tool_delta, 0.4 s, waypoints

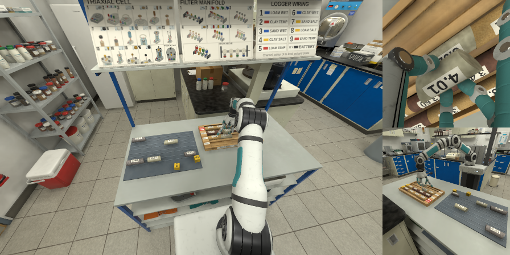R 296 710 738, 0 100 0, -16 0 99, 33, tips 0 -27 146, 95 -31 143, 13 18 145, -13 19 146, -89 -29 145. Base. Camera 1664, 0 68 73, 100 0 0

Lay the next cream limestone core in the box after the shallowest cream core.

R499500500500500500486t500525486i504499497m501482492r502478489l499500499 B499420501
